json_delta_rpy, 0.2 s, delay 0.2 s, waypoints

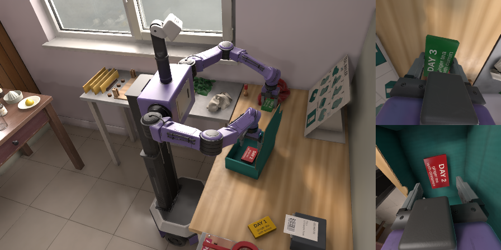R 477 3 89, 0 1 -100, 98 -21 0, 86. L 533 336 124, 0 0 -100, -98 21 0, 63. Base. Camera 611 -1069 1219, -31 68 -66, 94 32 -11

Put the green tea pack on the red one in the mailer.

{"right": {"position": {"x": -16.2, "y": -68.0, "z": 31.8}, "rotation": {"roll": -0.5, "pitch": 0.1, "yaw": -5.6}}, "left": {"position": {"x": -0.6, "y": -3.6, "z": 0.5}, "grip": 0.63}}
